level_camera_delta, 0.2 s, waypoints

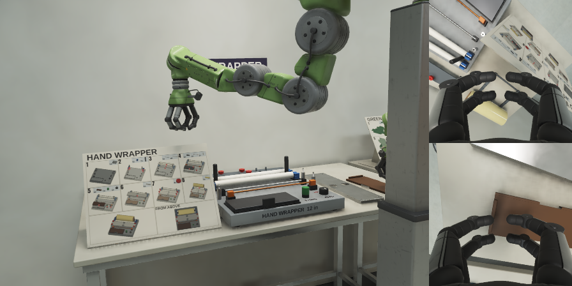R 721 411 1431, 1 100 0, -54 0 84, 19, tips 18 -17 130, 18 17 131, -18 17 131, -18 -17 130. L -119 150 1270, 0 100 0, -61 0 -80, 14, tips 18 15 131, 18 -15 131, -18 -15 130, -18 15 131. Base. Camera 462, -1 15 99, 100 4 0

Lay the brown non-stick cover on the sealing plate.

R508505486500525501500t500500500i500499500m500500500r500501500 L500500500t500500500i500500500m500500500r500500500 B500500500
